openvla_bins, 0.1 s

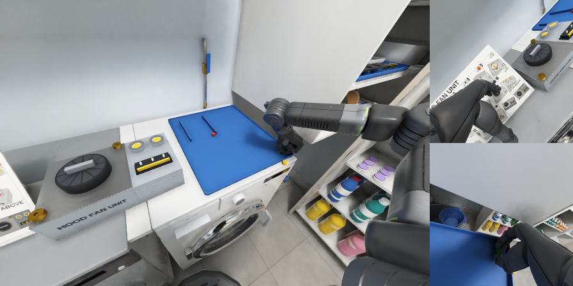R 294 32 618, -5 74 67, 99 -3 10, 12, tips 15 33 124, 23 59 126, 7 60 125, -10 40 62, -21 39 56. L -499 145 165, -5 74 67, 25 66 -71, 96, tips 15 12 123, 21 -106 124, 4 -106 125, -13 -107 122, -28 -104 102. Base. Head -20 35. Camera 445, 5 -74 -67

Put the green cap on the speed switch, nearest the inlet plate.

128 128 128 128 128 128 0 128 128 128 128 128 128 128 128 128 128 128 128 128 128 128 128 128 128 128 128 128 255 128 128 128 128 128 128 128 128 128 128 128 128 128 128 128 128 128 128 128 128
